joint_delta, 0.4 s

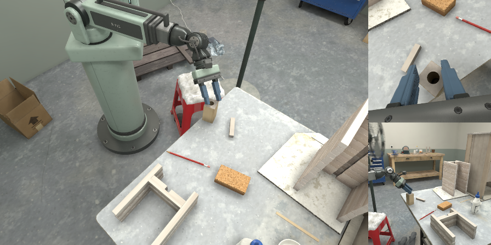R joints -58 92 7 40 -32 -57 -133, 489 514 118, 68 24 -70, 33 -94 0, 38. Camera 1080 372 796, -58 3 -81, 5 100 0

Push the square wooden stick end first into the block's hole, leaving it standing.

R444496544543395369703500
